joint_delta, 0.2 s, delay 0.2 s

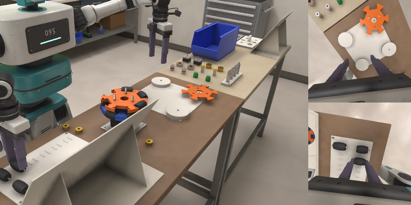R joints 84 83 -90 132 -94 86 -38, 319 -336 898, 0 0 -100, -100 6 0, 43. L joints 125 69 -109 105 -75 101 -82, 409 373 1052, 0 0 -100, 89 -46 0, 87. Torso joints 359. Base. Camera 1008 -764 1520, -41 78 -48, 87 49 6

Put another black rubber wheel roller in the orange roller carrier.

R515492518504523524501490 L500500500500500500500500 B500500500
